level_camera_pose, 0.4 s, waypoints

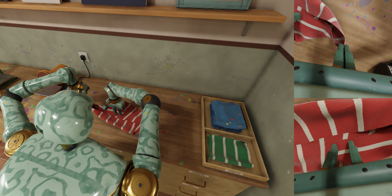R -207 711 613, -1 100 0, -95 -1 31, 27. L -403 605 647, 13 98 15, -98 11 14, 2. Base. Camera 738, -1 68 73, 100 1 0
R448678403499600500405499531027 L399651412513598515402511514002 B500500500

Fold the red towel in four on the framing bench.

R445678404499600500405499531046 L399651412513598515402511514000
